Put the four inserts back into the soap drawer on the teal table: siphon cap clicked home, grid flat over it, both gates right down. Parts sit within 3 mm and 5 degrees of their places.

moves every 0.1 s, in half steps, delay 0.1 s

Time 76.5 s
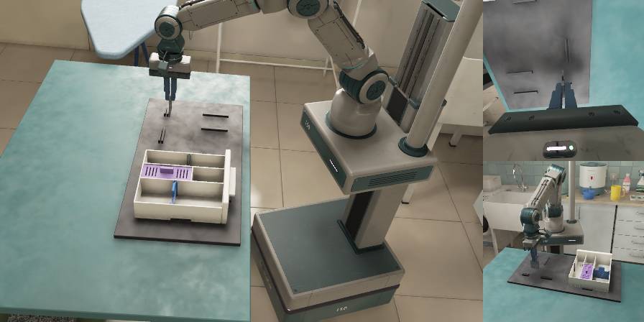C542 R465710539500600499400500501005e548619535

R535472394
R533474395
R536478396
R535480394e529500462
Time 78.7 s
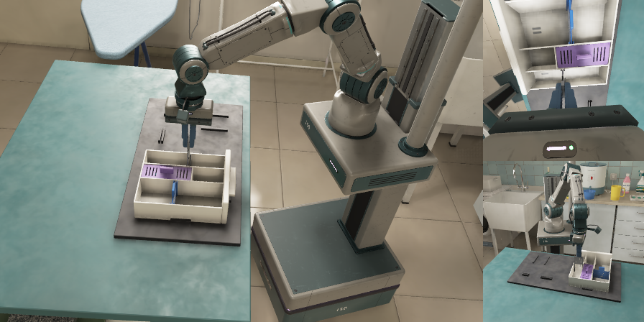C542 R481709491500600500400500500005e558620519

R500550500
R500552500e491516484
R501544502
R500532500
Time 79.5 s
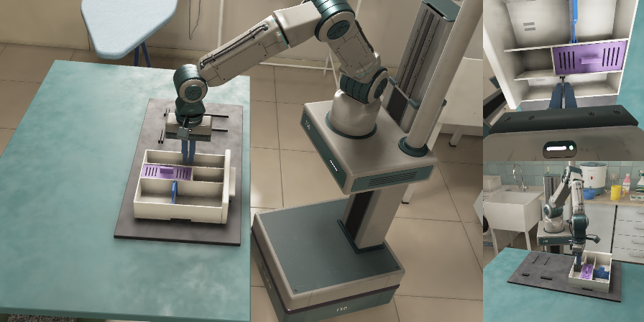C542 R481720491500600500400500500005e556623516

hold
R500508500500500500521
hold
hold
hold
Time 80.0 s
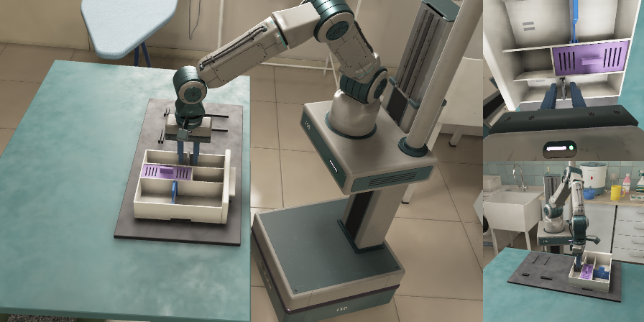C542 R481722491500600500400500500026e556624516

R500490500
R500478500
R503454500
R508426504
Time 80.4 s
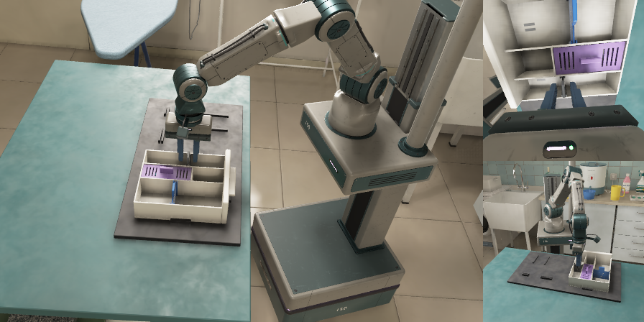C542 R481717491500600500400500500026e557622517

R522408504500500500534
R543408509
R557420508
R559436510e559458527
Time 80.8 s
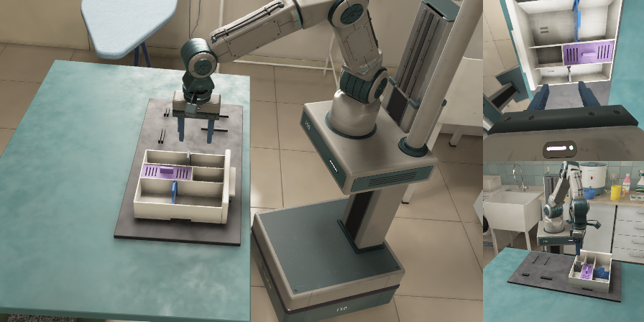C542 R488700492500600500400500500060e566614523

R547452508e548470522
R535470504
R520484503
hold
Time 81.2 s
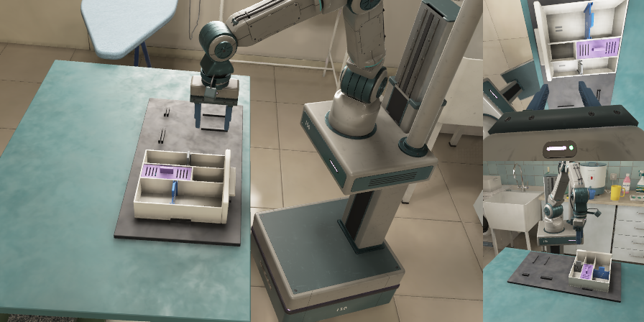C542 R496693493500600500400500500060e573609527

hold
hold
hold
hold
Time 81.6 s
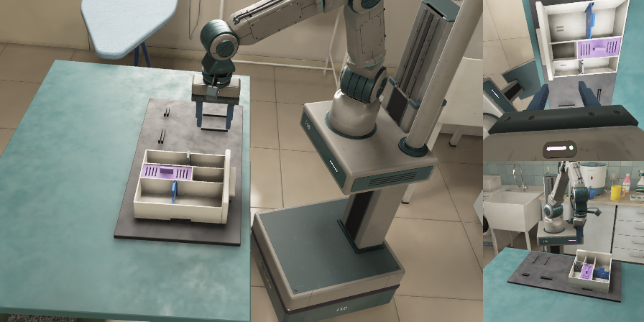C542 R496693493500600500400500500060e573609527

hold
hold
hold
hold
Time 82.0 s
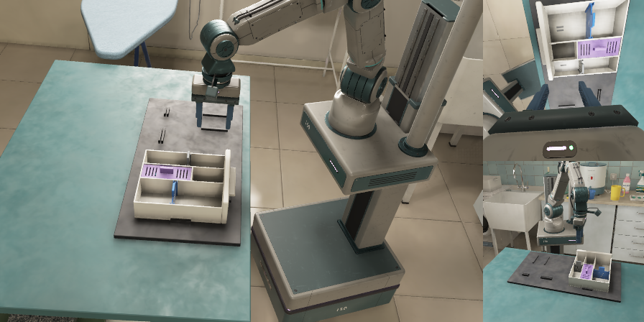C542 R496693493500600500400500500060e573609527

done
